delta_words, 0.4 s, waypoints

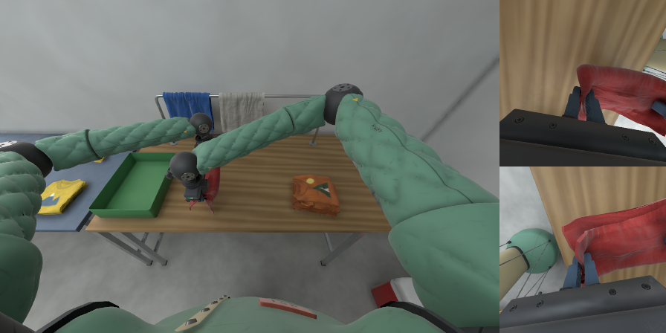R -191 569 370, 0 99 13, 0 -13 99, 8. L -190 570 547, 0 99 -12, 1 -12 -99, 13. Base. Head 0 46. Camera 728, 0 73 69, 100 0 0

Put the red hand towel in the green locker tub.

R right 0 tipaway 0 close 3 L right 0 tipaway 0 close 3 B500500500
